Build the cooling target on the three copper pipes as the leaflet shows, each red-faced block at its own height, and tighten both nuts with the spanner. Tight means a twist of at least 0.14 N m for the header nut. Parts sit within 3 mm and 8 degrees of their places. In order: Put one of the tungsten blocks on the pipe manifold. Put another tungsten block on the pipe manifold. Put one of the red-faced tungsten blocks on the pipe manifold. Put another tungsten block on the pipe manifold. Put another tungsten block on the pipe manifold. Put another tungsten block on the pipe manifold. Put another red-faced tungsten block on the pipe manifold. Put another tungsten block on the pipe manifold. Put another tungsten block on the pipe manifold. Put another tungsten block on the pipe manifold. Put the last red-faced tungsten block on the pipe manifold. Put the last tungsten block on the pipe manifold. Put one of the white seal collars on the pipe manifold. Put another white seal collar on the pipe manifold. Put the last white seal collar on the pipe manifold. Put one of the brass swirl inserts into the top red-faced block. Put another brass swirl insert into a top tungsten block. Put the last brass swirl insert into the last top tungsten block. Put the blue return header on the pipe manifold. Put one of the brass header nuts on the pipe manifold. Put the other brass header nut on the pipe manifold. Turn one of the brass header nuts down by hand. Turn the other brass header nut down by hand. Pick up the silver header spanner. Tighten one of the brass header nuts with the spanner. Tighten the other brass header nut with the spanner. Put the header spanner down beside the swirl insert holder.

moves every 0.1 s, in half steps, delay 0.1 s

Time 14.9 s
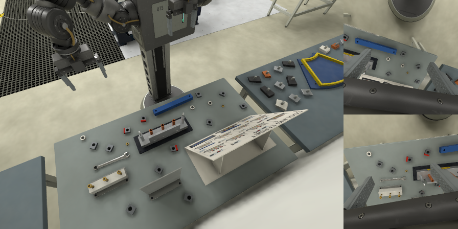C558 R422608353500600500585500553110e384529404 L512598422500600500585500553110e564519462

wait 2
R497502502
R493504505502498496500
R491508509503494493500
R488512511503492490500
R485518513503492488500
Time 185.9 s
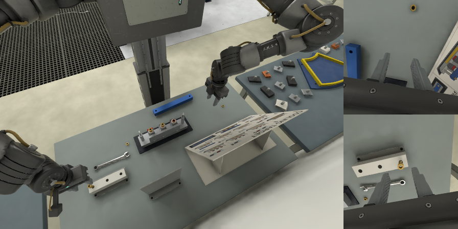C558 R416658270500600500410500457042e378548297 L551661368500600500546500411042e605565359

hold
R500528503
R501554504
R500564503
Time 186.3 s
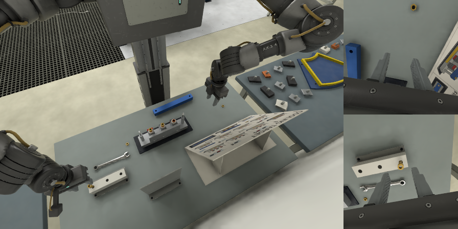C558 R416659270500600500410500457042e379549297 L551661368500600500546500411042e605565359

R500552500
R500530500
R501510502
hold
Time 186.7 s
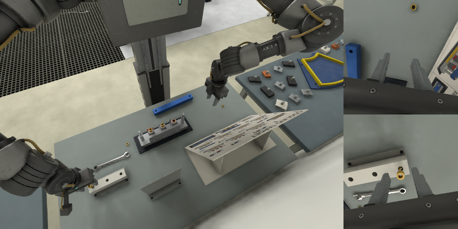C558 R416670271500600501410500457042e382556297 L551661368500600500546500411042e605565359

hold
hold
hold
hold
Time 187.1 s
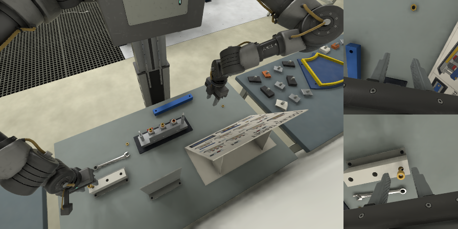C558 R416670271500600500410500457042e382556297 L551661368500600500546500411042e605565359

R499500498
hold
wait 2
R498500501500500500460
R498500501500500500460
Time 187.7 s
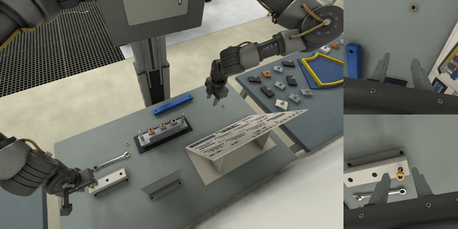C558 R416670270500600500410500457042e382556297 L551661368500600500546500411042e605565359

R500500500500500500462
hold
hold
hold
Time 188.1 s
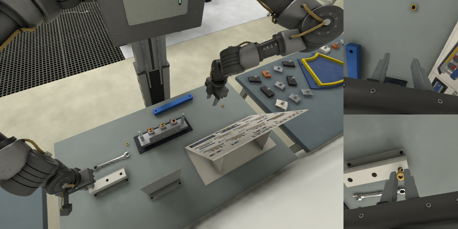C558 R416670270500600500410500457013e382556297 L551661368500600500546500411042e605565359

R501486502
R501460502
R502434503
R506416505
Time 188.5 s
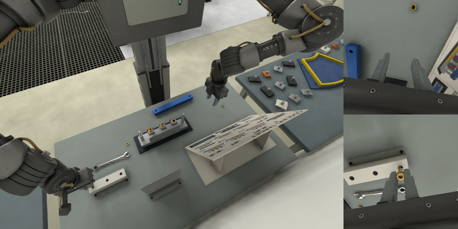C558 R416667271500600500410500457013e381554297 L551661368500600500546500411042e605565359

R526420523
R556436548e505460494
R583456568
R597466578
